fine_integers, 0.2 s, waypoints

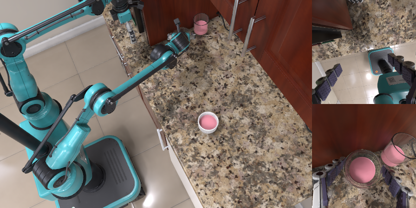R 812 222 969, 34 61 -71, 87 -49 0, 94. L 555 236 1139, 0 0 -100, 0 -100 0, 116. Camera 396 -644 2202, 10 42 -90, 90 -43 -10
81223,22219,96851,-22364,-13171,-9194,9427,55499,23575,113872,31399,-20,-12,11600

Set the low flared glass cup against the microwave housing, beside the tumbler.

81200,22904,96662,-22360,-13168,-9202,8097,55502,23583,113868,31410,-10,2,11600
